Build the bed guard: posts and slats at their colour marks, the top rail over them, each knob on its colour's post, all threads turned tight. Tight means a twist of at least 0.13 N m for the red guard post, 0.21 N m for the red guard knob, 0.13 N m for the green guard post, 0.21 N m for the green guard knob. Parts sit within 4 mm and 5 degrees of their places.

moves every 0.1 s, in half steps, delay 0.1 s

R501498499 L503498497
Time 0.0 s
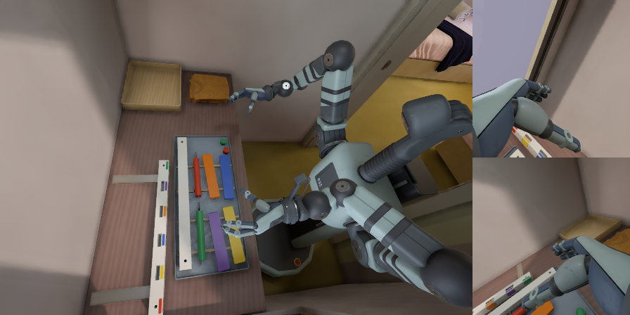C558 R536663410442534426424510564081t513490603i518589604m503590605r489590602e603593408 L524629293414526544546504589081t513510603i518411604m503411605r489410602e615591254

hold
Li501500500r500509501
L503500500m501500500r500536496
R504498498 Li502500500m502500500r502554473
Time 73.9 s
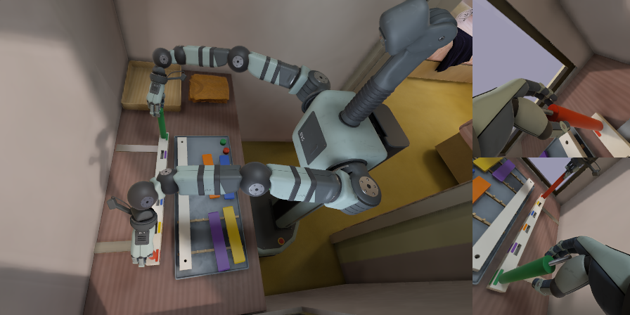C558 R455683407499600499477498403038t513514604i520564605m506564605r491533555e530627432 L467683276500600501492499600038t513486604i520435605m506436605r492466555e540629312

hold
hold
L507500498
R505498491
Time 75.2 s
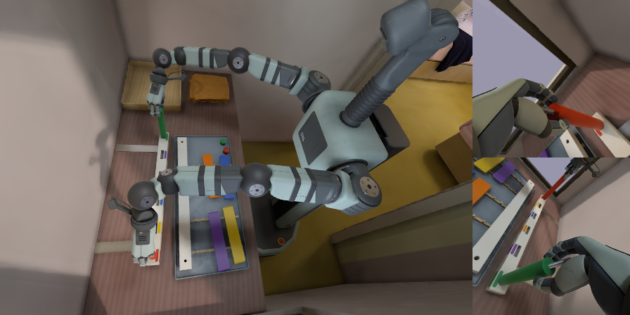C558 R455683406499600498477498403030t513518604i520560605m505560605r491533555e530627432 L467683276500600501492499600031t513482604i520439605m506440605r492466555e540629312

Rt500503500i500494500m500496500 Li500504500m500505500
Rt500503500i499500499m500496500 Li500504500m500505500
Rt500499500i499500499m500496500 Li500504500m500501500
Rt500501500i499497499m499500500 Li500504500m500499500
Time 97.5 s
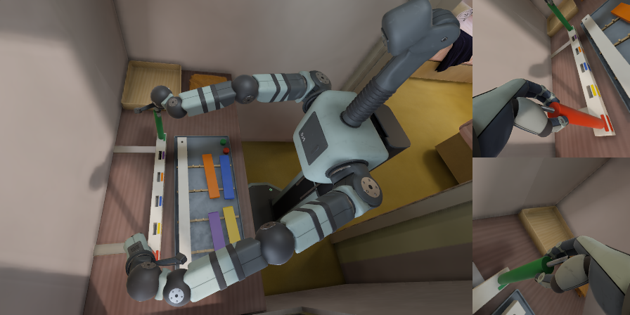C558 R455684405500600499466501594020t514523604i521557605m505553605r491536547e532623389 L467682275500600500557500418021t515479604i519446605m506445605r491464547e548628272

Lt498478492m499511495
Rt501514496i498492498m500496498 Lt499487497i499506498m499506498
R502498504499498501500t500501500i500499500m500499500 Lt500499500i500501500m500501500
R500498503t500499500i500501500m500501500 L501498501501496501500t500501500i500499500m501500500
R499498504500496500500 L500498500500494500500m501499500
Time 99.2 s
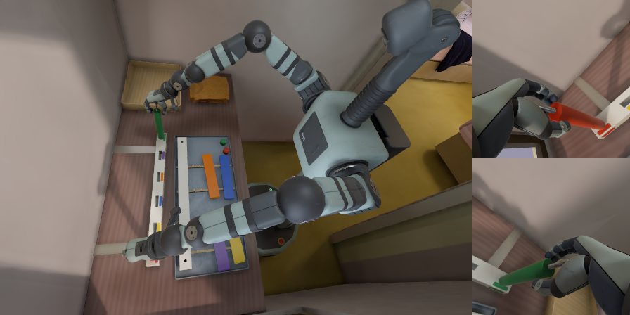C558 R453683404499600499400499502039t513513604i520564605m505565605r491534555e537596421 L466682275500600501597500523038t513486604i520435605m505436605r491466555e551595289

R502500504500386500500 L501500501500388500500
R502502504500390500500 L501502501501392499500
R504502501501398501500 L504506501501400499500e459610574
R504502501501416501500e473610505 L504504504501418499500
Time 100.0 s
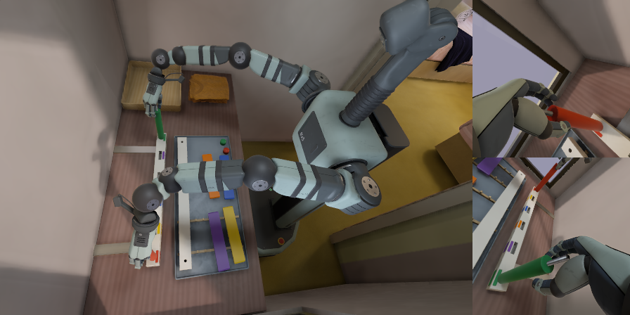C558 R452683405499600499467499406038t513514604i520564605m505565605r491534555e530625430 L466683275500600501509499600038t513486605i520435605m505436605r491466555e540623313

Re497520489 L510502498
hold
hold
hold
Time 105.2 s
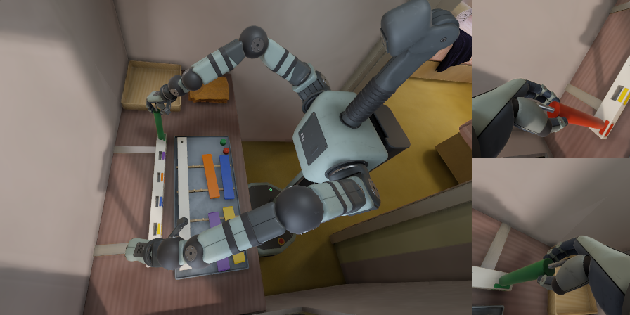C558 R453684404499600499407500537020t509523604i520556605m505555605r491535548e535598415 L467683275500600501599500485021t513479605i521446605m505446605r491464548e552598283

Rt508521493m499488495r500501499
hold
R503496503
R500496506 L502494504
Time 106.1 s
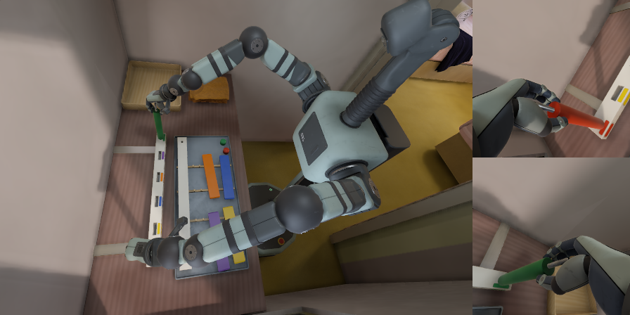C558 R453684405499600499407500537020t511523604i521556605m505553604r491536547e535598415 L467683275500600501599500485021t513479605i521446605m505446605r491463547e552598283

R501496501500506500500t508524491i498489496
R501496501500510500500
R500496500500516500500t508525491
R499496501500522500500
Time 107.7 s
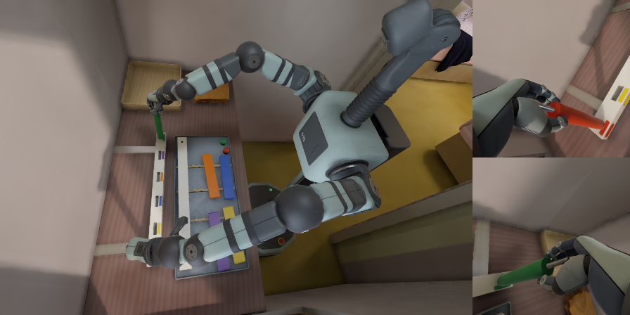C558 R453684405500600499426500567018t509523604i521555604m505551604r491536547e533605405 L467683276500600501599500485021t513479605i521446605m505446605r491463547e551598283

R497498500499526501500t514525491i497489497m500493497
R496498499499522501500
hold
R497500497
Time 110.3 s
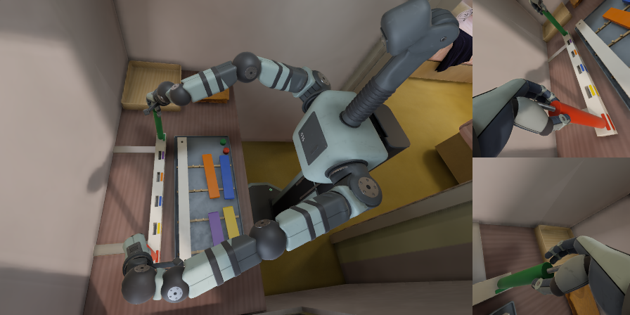C558 R452683405499600499436500577038t513514605i520564605m505564605r491534555e532610400 L467683275499600501551501414020t519479604i519445605m505447605r491463547e547634275

hold
L507498504t492477492i499515495m500509496
hold
hold
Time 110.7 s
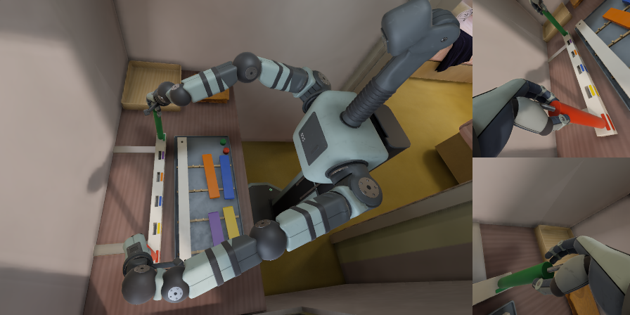C558 R452683405499600499436500577037t513514604i520564605m505564605r491534555e532610400 L467683275499600501551501414020t518479605i519444606m505447605r491463547e547634275

Lt491477492i499514495
hold
L507496504499498501500t495487497i499508498m500505498
L507496504499492501500t500499500i500501500m500501500e504484487
L509496505500488500500t501500500i500499500m500499500e509468484
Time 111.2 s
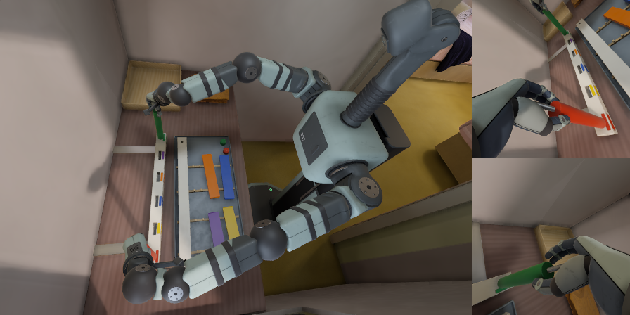C558 R452683405499600499436500577037t513514604i520564605m505564605r491534555e532610400 L467683275499600500552501414021t517480605i519444606m505447605r491463547e547634275

L510496504501486499500t500500499m500499500e506462484
L512496505501486499500i500499500m500499500e507464490
L509496505500486500500t500501500i499499500m500499500e504472496
L507496507500478500500t500504500i499496500m500496500e504462504
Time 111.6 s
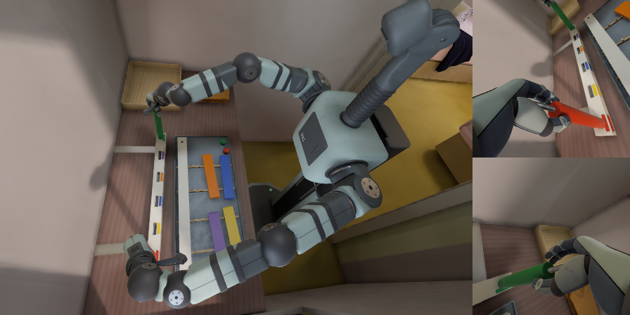C558 R452683405499600499436500577037t513514604i520564605m505564605r491534555e532610400 L467682275499600501560501420025t518481604i520442606m505445606r491463547e549626272

L507498507500462500500t498507500i500493500m500490499r500501504
L505496507500442500500t496505500m500490499
L504496504500418500500t496502500m500494500r500501504
L504498501500410500500m500499500r500501504
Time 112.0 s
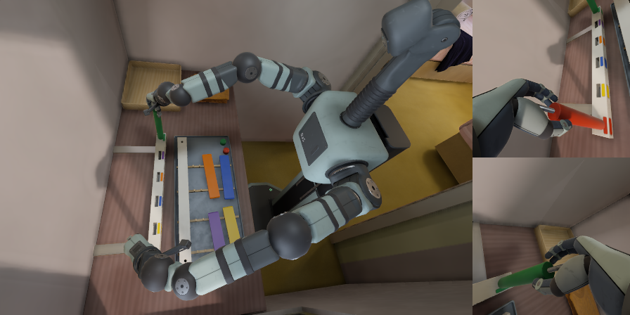C558 R452683405499600499436500577037t513514604i520564605m505564605r491534555e532610400 L467682276499600501583501444038t515486605i519436606m505435605r491464550e550611274

L506498500500420500500t498499500r500501504
L504500501500442500500r500501504
L501500501499470501500
R503498500
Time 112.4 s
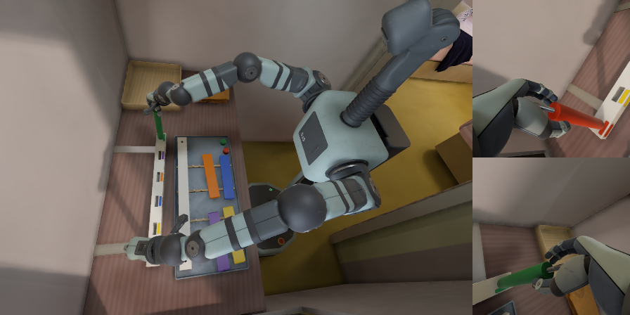C558 R452683405499600499436500577038t513514604i520564605m505564605r491534555e532610400 L468682276499600501600501492038t513486605i519435606m505435605r491466555e552597283

hold
L504498501
R506492503t500497500i500503500m500503500 L503490503t500503500i500498499m500498500
R504474504t500493500i500507500m500506500 L503476503t500506500i501494499m500494500
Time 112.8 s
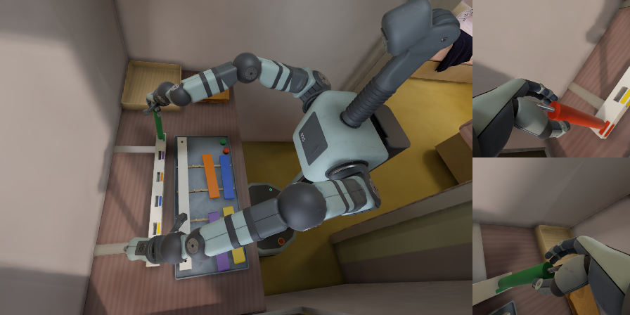C558 R452683405499600499436500577038t513514604i520564605m505564605r491534555e532610400 L467682276499600500600501493038t513486605i519435606m505435605r491466555e552596284

R504450504t500490500i500510500m500509500 L503458503t500509500i500491500m500491500
R506428503 L504440501t500510500i500490500m500490500
R514424491497494500500t500496500i500504500 L513428501501498501500
R533446465492476503500 L530428497502496507500
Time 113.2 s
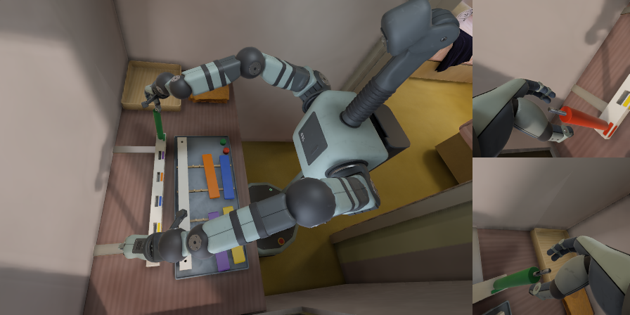C558 R452672405499600499436500577056t512505605i520574605m505573605r491534556e533605399 L467673276499600500600501492057t513495605i520425605m505425605r491466555e555592285

R553474440487460505500m500501500 L552438491502494515500
R565496421483450506500e528438570 L580456487504492525500
R569508414480448506500 L598472485505490532500
R567514410480446506500 L603482483507488534500
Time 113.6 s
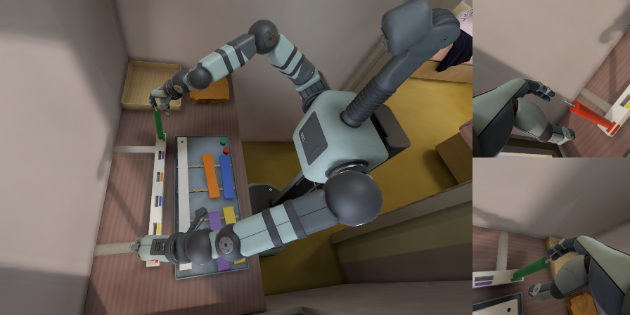C558 R462667391497599489417503555057t512505605i520574605m505574605r491534556e540590410 L479662274485599502599515498062t513498605i520424605m505423605r491466555e566579283

R566518408482448505500 L597486484507488531500e575470463
R564522410483452503500 L587488485507490528500
R565526413483456503500 L573488489504492523500
R563530414486462503500 L553490492503494517500
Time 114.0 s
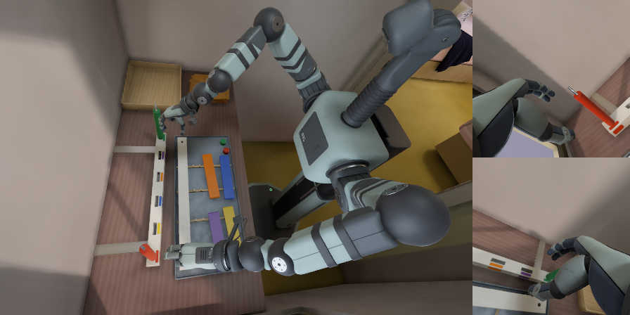C558 R476671371499597476402505521057t512505605i520574605m505574605r491534556e543586419 L498658270463593504593536506062t513498605i520424605m505423605r491466555e583571274

R563534417489468503500 L534494496502496510500
R561538417490472502500 L515498498
R561542417490478502500
R559548418493482502500
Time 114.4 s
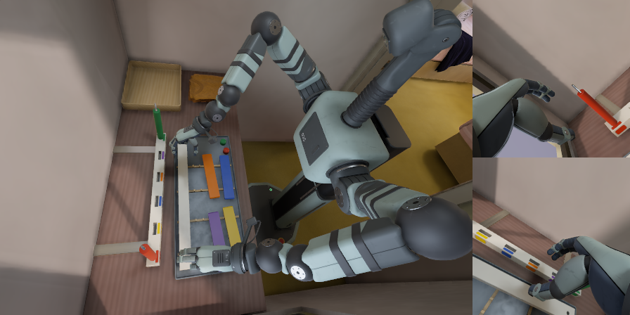C558 R489678353503595468400503498057t512505605i520574605m505574605r491534556e541588417 L503657269457590504590542509062t513498605i520424605m505423605r491466555e590571270

R559550418496486502500
R559552421496490502500 L503498503
R559552421496492502500
R558554423496492502500e489550430
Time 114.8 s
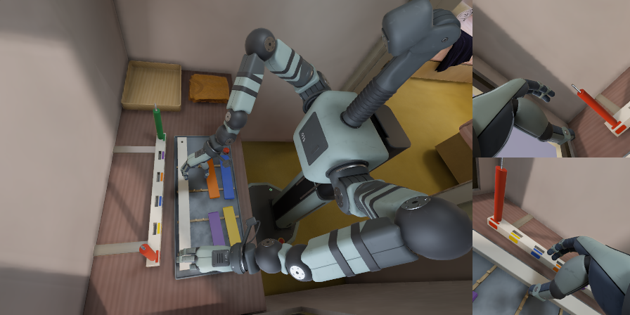C558 R501689335506594465401502489057t512505605i520574605m505574605r491534556e538593405 L503657269458590504590542509062t513498605i520424605m505423605r491466555e590571270

R558554420496490502500e488560434
R556554421497492500500e493562434
R558554423497492500500
R558554423496492502500e502574436
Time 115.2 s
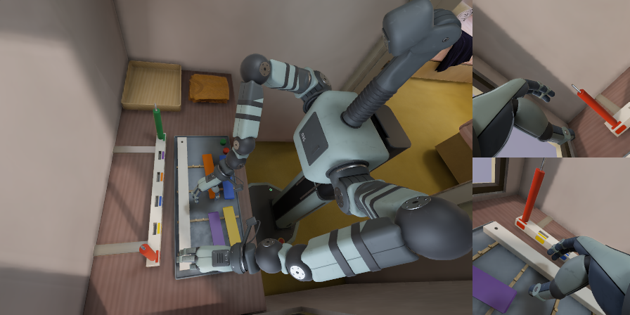C558 R513701318508593464401502483057t512505605i520574605m505574605r491534556e536604390 L503657269458590504590542509062t513498605i520424605m505423605r491466555e590571270

R555554426497492503500e496592458
R550558432497492500500e495604468
R539560443497494500500e499602475
R525562455e504596481
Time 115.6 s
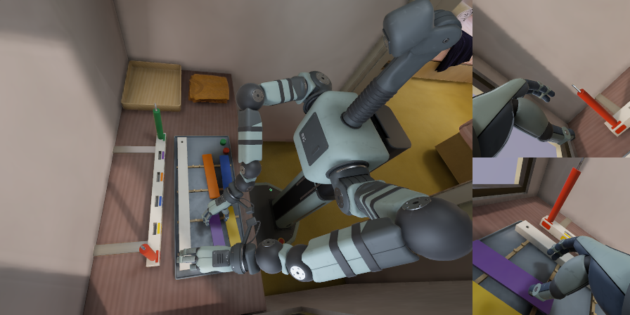C558 R524713302509592462403501478057t512505605i520574605m505574605r491534556e536622380 L503657269458590505590542509062t513498605i520424605m505423605r491466555e590571270

R517560467499498501500e508586488
R509548478e511572494
R505532488e508552500
R503514497
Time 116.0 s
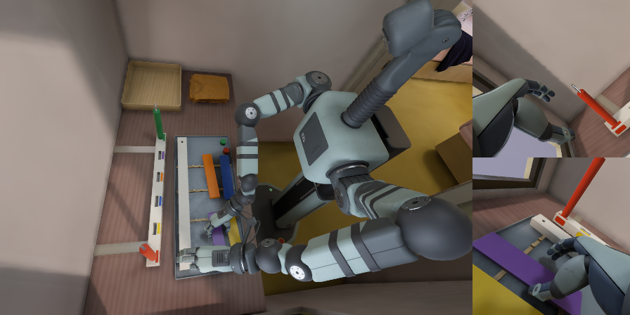C558 R527724296509592462403500477057t512505605i520574605m505574605r491534556e538640377 L503657269458590504590542509062t513498605i520424605m505423605r491466555e590571270

hold
hold
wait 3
R500500503
L501500501
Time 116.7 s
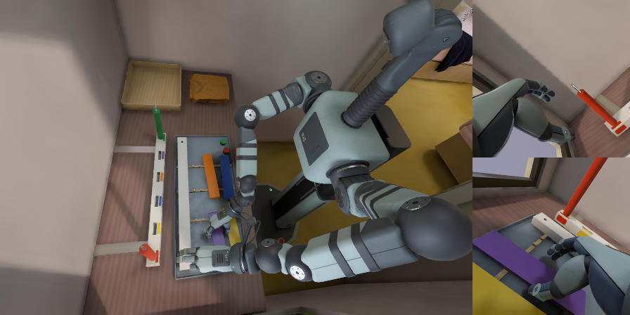C558 R527725295509592462403500477057t512505605i520574605m505574605r491534556e538643377 L503657269458590505590542509062t513498605i520424605m505423605r491466555e590571270

hold
hold
hold
R503506497
R504516493e508522494
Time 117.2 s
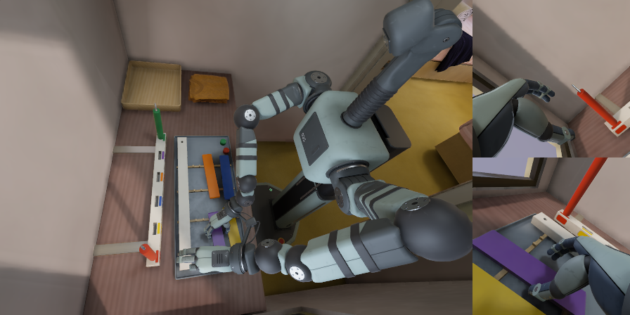C558 R526726295509592462403500477057t512505605i520574605m505574605r491534556e538643377 L503658269458590504590542509062t513498605i520424605m505423605r491466555e590571270

R505522491e510530495
R504522493e510530495
R504518493e510526495
R504514496e508522497
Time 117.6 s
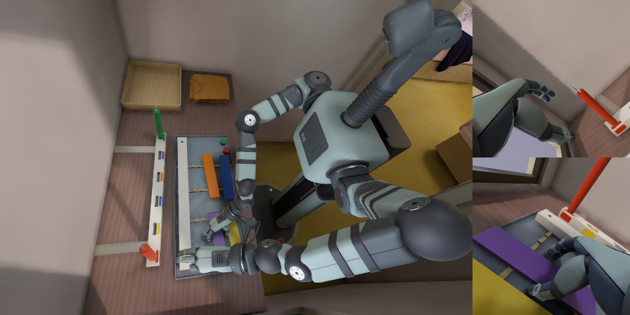C558 R527730293509592462403500477057t512505605i520574605m505574605r491534556e540648376 L503658269458590505590542509062t513498605i520424605m505423605r491466555e590571270

R503508500e504514501
hold
hold
hold
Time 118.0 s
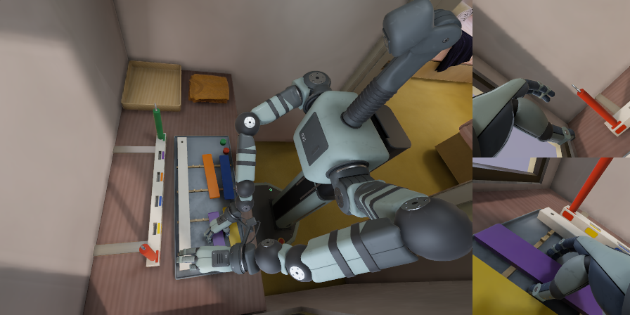C558 R527732293509592462403500477057t512505605i520574605m505574605r491534556e541651377 L503658269458590504590542509062t513498605i520424605m505423605r491466555e590571270

Rt500503500i500496500m500497500 Lt500497500i500504500m500504500
Rt500505500i500494500m500495500 Lt500495500i500505500m500505500
R501500501m500495500e502512504
Rt500504500i500495500m500495500e502510504 Lt500493500i500504500m500503500
Rt500504500i500495500m500495500 Lt500499500i500501500m500501500
Rt500504500i500495500m500495500
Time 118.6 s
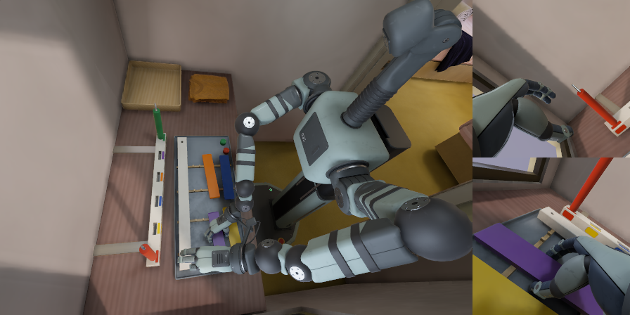C558 R527732293509592462403500477047t513509605i520568605m505569605r491534556e541652377 L503658269458590504590542509052t513493605i520429605m505428605r491466555e590571270

Rt500504500i500498500m500495500
Rt500501500m500499500
Rt501511499i500495500m500496499r500500499
Rt502522496i499490499m500491497r500500497
Rt502528493i499487497m500487496
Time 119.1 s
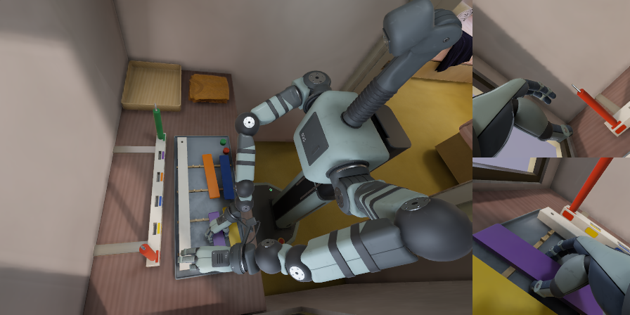C558 R527732293509592462403500477042t513511605i520565605m505565605r491534555e541652377 L503658269458590505590542509051t513493605i520429605m505429605r491466555e590571270

hold
Rt502528493i499485497m499485496r500500498
Rr500500498
Rr500500498e500508503
hold
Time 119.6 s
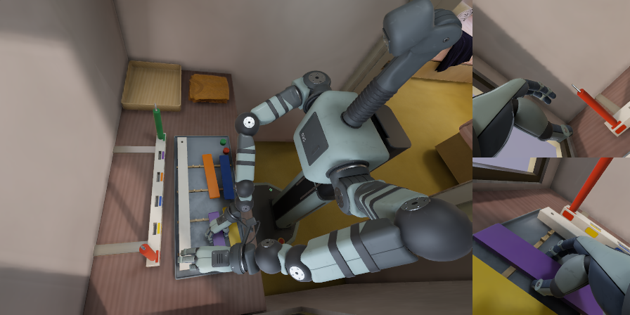C558 R527732293509592462403500477040t513512605i520564605m505564605r491534551e541652377 L503658269458590504590542509051t513493605i520429605m505429605r491466555e590571270

Rm500486496r500500498
hold
L503496503
Rr500501498
R501488501
